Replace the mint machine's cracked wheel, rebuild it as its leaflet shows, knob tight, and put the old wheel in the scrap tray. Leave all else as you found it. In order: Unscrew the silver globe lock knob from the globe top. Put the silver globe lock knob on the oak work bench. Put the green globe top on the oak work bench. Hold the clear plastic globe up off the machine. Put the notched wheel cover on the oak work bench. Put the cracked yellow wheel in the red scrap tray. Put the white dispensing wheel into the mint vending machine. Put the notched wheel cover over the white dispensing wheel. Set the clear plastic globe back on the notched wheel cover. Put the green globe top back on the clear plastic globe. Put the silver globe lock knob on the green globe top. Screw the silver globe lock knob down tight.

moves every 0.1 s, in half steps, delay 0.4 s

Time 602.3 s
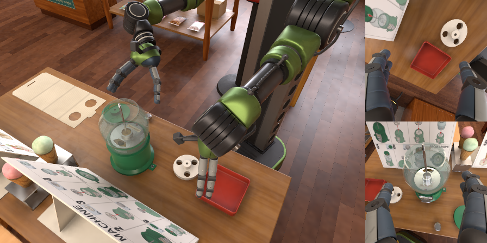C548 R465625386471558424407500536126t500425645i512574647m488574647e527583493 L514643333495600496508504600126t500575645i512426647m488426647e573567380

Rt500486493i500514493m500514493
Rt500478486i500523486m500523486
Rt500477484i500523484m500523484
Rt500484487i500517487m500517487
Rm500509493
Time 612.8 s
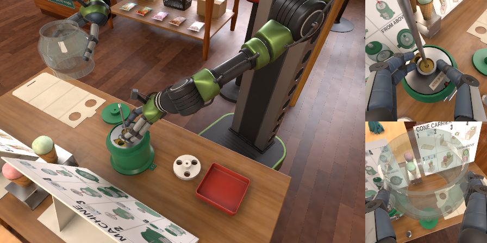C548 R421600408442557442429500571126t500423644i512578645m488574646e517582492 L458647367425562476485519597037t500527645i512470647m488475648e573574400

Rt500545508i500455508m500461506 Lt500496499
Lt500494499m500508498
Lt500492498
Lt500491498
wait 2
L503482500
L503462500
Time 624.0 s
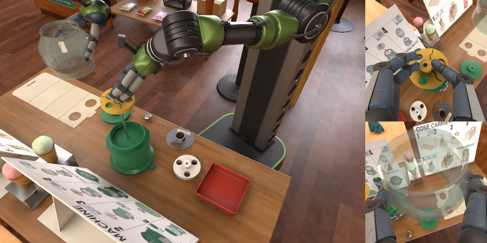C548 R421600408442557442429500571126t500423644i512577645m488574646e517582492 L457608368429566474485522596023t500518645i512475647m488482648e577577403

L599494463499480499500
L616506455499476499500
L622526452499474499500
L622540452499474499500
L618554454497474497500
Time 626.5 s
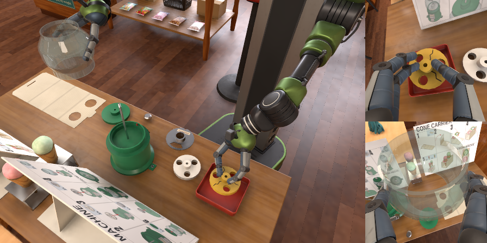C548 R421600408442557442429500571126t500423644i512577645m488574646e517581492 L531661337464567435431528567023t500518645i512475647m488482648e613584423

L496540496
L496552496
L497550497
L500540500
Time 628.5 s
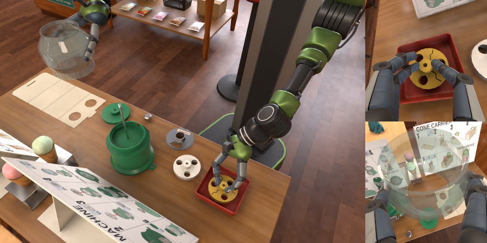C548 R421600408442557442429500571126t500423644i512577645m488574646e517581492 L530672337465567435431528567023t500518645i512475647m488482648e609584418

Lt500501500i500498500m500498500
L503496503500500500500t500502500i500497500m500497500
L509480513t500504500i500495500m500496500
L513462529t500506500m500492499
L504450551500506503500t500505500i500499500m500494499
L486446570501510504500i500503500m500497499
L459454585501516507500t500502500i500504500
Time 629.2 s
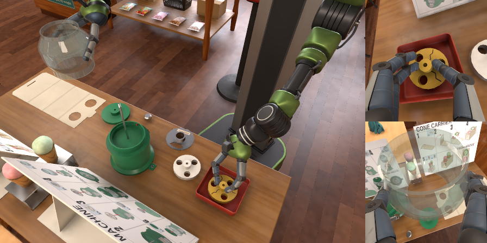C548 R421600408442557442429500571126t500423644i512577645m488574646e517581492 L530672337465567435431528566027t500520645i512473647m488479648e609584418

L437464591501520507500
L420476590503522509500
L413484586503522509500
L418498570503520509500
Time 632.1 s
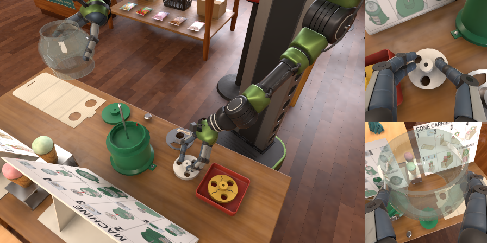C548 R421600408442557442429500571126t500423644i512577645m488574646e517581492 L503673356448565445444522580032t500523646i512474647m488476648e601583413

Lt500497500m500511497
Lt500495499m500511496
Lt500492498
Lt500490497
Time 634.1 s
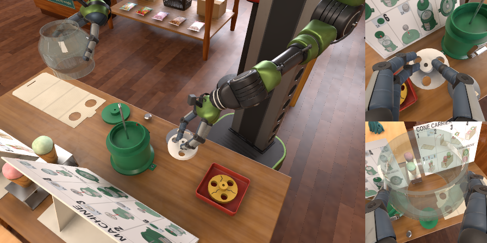C548 R421600408442557442429500571126t500423644i512577645m488574646e517581492 L499641357438566457461522589022t500518645i512474647m488484647e607584417

L413396521500526500500
L404408523500528500500
L396418526500528500500
L389438527500528500500
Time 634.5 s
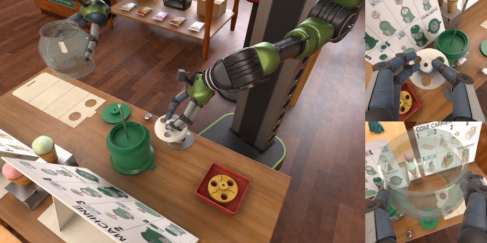C548 R421600408442557442429500571126t500423644i512577645m488574646e517581492 L489622360432565466474522594022t500518645i512474647m488484647e600583412

L387458528500526500500
L404490523500522500500
L430514519501518501500
L461522511501512501500
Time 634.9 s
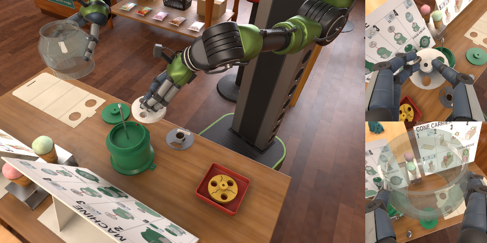C548 R421600408442557442429500571126t500423644i512577645m488574646e517581492 L474608363428566476488522597022t500518645i512474647m488484647e586580405

L484514506
hold
hold
hold
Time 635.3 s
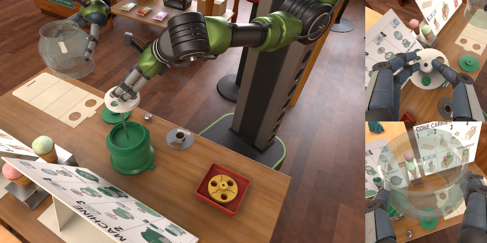C548 R421600408442557442429500571126t500423644i512577645m488574646e517582492 L458608367426566485500522598022t500518645i512474647m488484648e575575400

hold
L501502501494498497500
L500506503490496495500
L501508504490496495500
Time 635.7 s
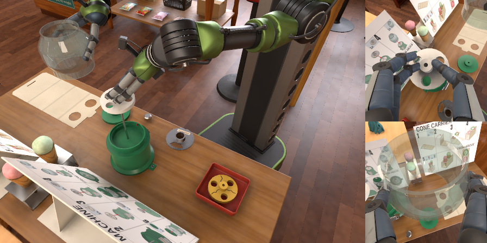C548 R421600408442557442429500571126t500423644i512577645m488574646e517582492 L458608368426565486501522598022t500518645i512474647m488484648e575575400

L503510503
L503512503
L504514502
hold
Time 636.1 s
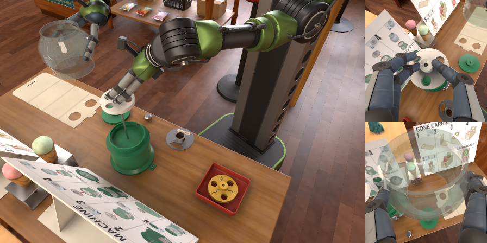C548 R421600408442557442429500571126t500423644i512577645m488574646e517582492 L457609368427566482500525597022t500518645i512474647m488484648e575575401

L503504500
hold
hold
hold
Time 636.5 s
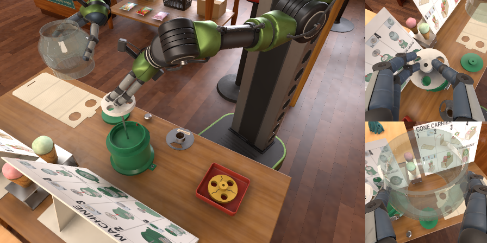C548 R421600408442557442429500571126t500423644i512577645m488574646e517582492 L457612368428567482500526597022t500518645i512474647m488484648e575575401

hold
Rt500542508i500451507
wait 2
L504522499
L506550500
L506580500
L504600502
L503610500
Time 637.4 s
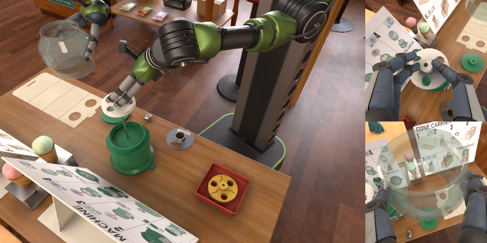C548 R421600408442557442429500571126t500423643i512577645m488574646e517582492 L457612368428566482500526597022t500518645i512474647m488484648e575575401

L504612502
L504602502
L504590502
L504572502
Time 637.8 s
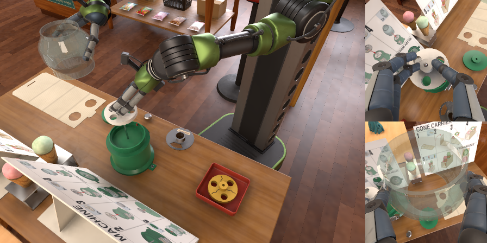C548 R421600408442557442429500571126t500423643i512577645m488574646e517582492 L457626368428566482500526597022t500518645i512474647m488484647e574575401

L504556502
L504544502
L504534502
L503522500
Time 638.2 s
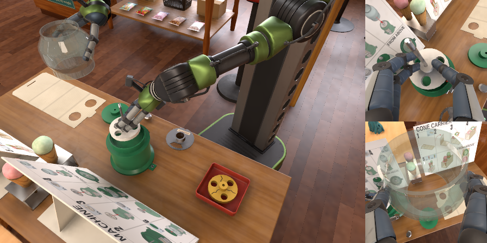C548 R421600408442557442429500571126t500423643i512577645m488574646e517582492 L457640368427566482500526597022t500518645i512474647m488484648e571573399

hold
hold
hold
hold
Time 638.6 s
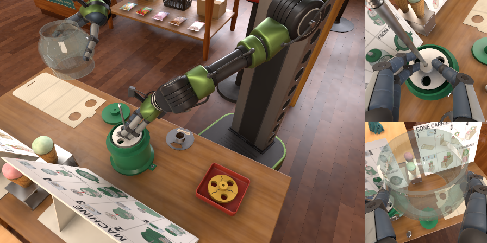C548 R421600408442557442429500571126t500423643i512577645m488574646e517582492 L457648368427566482500526597022t500518645i512474647m488484648e569572398

L504498502500498500500t500501500m500509497
Lt500501500m500503499
Li500499500m500499500
L504496502t500501500i500497500m500497500
L518480505t500502500i500496500m500496500
L535462508t500504500i500495500m500496500
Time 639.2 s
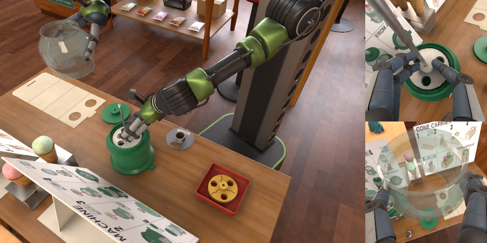C548 R421600408442557442429500571126t500423643i512577645m488574646e517582492 L457648368428566481499526597024t500520646i512474647m488484647e569572398

L563454521500498503500t500505500i500497500m500491500
L587458532501492504500i500501500m500493499
L604482545503488506500i500504500
L614506552503484506500i500505500m500499499
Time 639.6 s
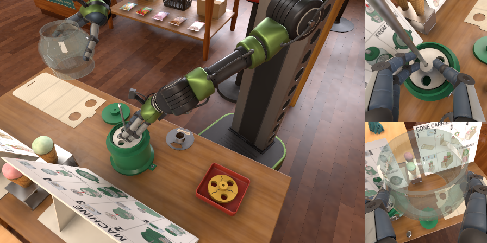C548 R421600408442557442429500571126t500423643i512577645m488574646e517582492 L459646368428567481499526597030t500522646i512471647m488481648e572574399

L618530557503482506500
L618546560504482507500
L615558560504482507500
L612564559504482507500
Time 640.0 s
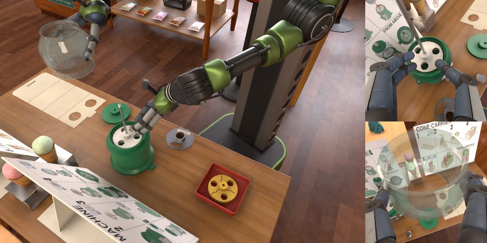C548 R421600408442557442429500571126t500423643i512577645m488574646e517582492 L471642372428566479495525597036t500526646i512472647m488474647e589581408

L610570557504482507500
L601574553505482506500
L583574543504484504500
L560568532503486503500
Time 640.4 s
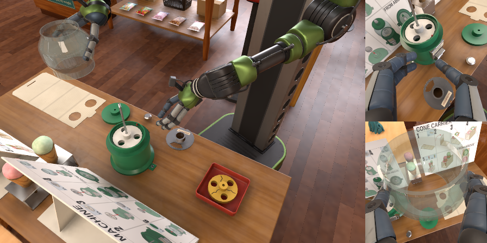C548 R421600408442557442429500571126t500423643i512577645m488574646e517581492 L491650382428564472483523596035t500526646i512474647m488474647e607584418

L536548518
hold
hold
hold
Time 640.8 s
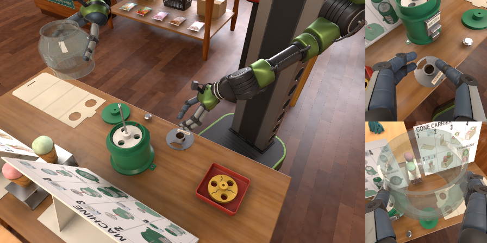C548 R421600408442557442429500571126t500423643i512577645m488574646e517581492 L504662389429562467474520595035t500526646i512474647m488474647e618583423

hold
hold
L486520494t500505500i500496500m500496500
L469540488
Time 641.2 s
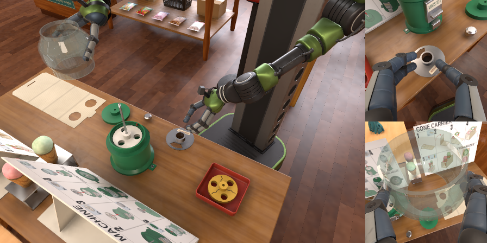C548 R421600408442557442429500571126t500423643i512577645m488574646e517581492 L506665390429562466472520594035t500526646i512474647m488474647e619583423

L458550481m500496500
L461548482
L469538485
L479528489
L489516494
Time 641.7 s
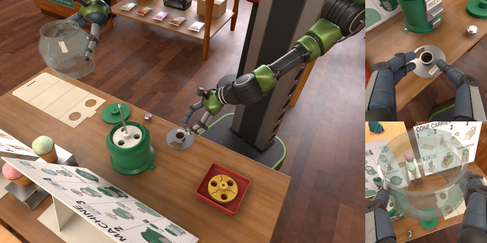C548 R421600408442557442429500571126t500423643i512577645m488574646e517581492 L504669389429562466472520594042t500530646i512471647m488471647e613584421

hold
hold
L500500500
hold
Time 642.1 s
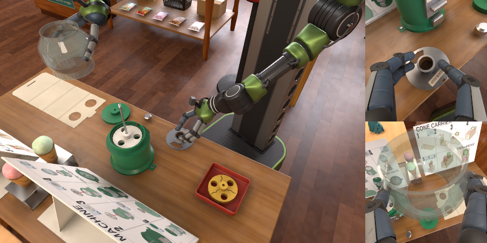C548 R421600408442557442429500571126t500423643i512577645m488574646e517581492 L499675387429562466472520594044t500531646i512470647m488470647e605584417

hold
Lt500495500m500508500
Lm500506502
Lt500495500m500506502
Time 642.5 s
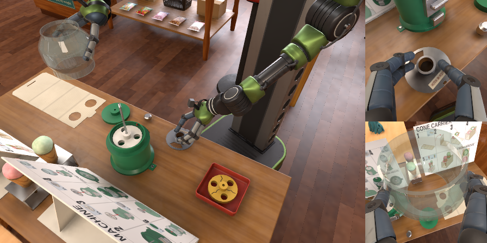C548 R421600408442557442429500571126t500423643i512577645m488574646e517581492 L498675387429562466472520594044t500531646i512470647m488470647e604584417

Lm500507501
Lm500509499
Lt500498499m500510498
Lt500497499m500510498
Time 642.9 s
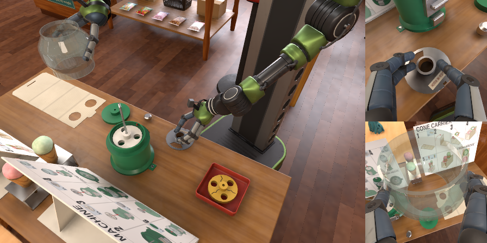C548 R421600408442557442429500571126t500423643i512577645m488574646e517581492 L498675387429562466472520594037t500527646i512470647m488475648e604584417

Lt500496498
Lt500494498m500508498
Lt500492498
Lt500491498
hold
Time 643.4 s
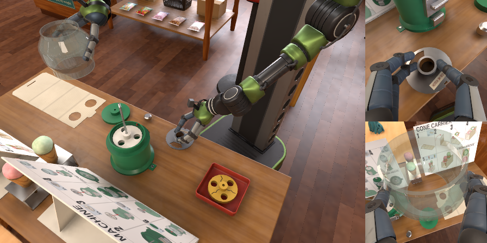C548 R421600408442557442429500571126t500423643i512577645m488574646e517581492 L498675387429562466472520594036t500527646i512470647m488479649e604584417

hold
L503476500
L503450500
L500418500501502501500
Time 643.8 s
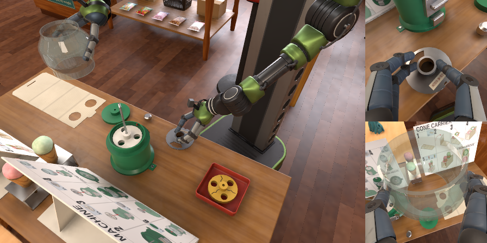C548 R421600408442557442429500571126t500423643i512577645m488574646e517581492 L498676387429562466472520594035t500526645i512470647m488478649e604584417

L499394499
L494376497499504501500
L493368495499504501500
L486364491499506501500
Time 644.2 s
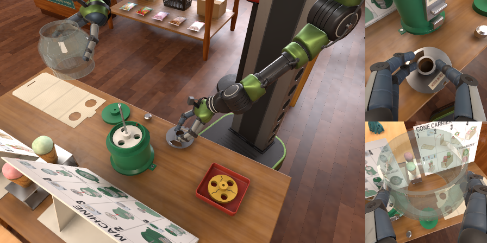C548 R421600408442557442429500571126t500423643i512577645m488574646e517581492 L498668387429562467473519594034t500525645i512470647m488477649e608584418

L481364488500506500500
L474366486500506500500
L467366482
L458370479500504500500
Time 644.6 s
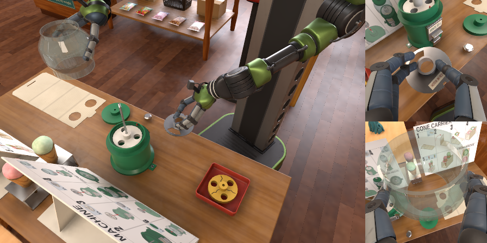C548 R421600408442557442429500571126t500423643i512577645m488574646e517581492 L496648386428562469475519595034t500525645i512470647m488477649e615584422

Ri500452508m500463507 L449374474500506500500
L436384469
L425394463497506500500
L411408457499506499500
